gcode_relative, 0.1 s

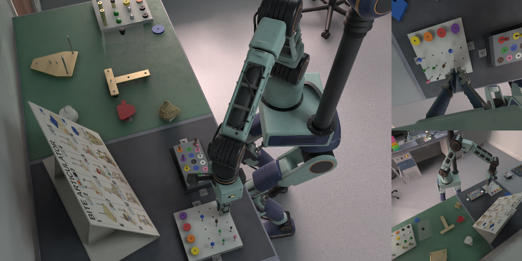R 257 443 54, 0 1 -100, 30 -95 -1, 6. Base. Camera 325 976 1138, 0 -60 -80, -100 1 -1

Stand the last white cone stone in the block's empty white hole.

G91 G1 X0.0 Y0.0 Z6.0 A0.0 B0.0 C0.0 S4.3
